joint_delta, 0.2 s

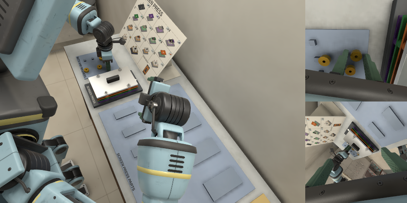R joints 132 71 -80 116 -57 69 90, 458 -225 1101, 19 66 -73, -61 -51 -61, 110. L joints 124 37 -102 103 92 -80 43, 506 167 868, 0 0 -100, -38 -93 0, 35. Torso joints 381. Base. Camera 219 -501 1631, 39 39 -83, 81 -58 10

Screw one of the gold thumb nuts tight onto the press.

L494500498499494505501500 B500500500
